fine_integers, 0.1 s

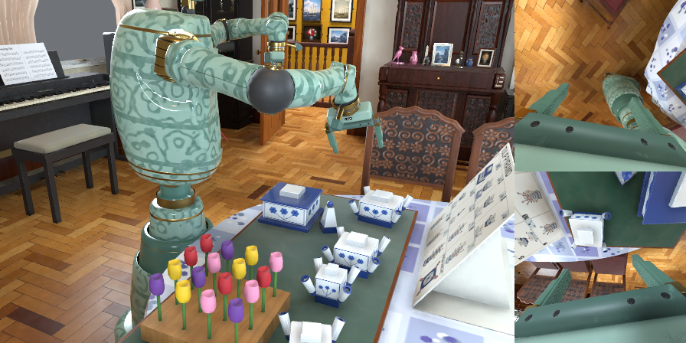R 532 -192 231, 35 28 -89, -90 36 -25, 110. L 347 340 317, 0 0 -100, 1 -100 0, 110. Base. Camera 219 -1314 568, 3 94 -34, 100 -3 1
53203,-19175,23071,-15609,21733,268,11000,34670,33999,31658,-31415,-134,45,11000,0,0,0

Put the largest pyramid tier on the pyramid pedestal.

52396,-18191,22263,-14294,23736,1656,11000,34644,33995,31694,-31421,-134,35,11000,1,-1,0
